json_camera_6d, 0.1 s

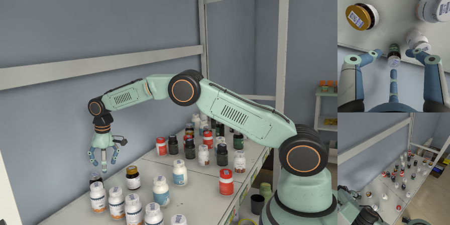R -262 212 991, -4 95 32, -72 20 -67, 61, tips 0 -38 146, 33 19 147, -33 19 146. Base. Camera 601, -8 -96 -27
{"arm": {"position": [-0.262, 0.212, 0.991], "rotation": [0.698, 0.257, -0.668, -0.715, 0.199, -0.670], "gripper": 0.061, "thumb": [0.000, -0.038, 0.146], "index": [0.033, 0.019, 0.147], "middle": [-0.033, 0.019, 0.146]}, "base": [0.000, 0.000, 0.000]}

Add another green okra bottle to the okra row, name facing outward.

{"arm": {"position": [-0.290, 0.217, 1.002], "rotation": [0.696, 0.284, -0.660, -0.715, 0.184, -0.675], "gripper": 0.061, "thumb": [0.000, -0.039, 0.146], "index": [0.034, 0.020, 0.147], "middle": [-0.034, 0.018, 0.146]}, "base": [0.000, 0.000, 0.000]}
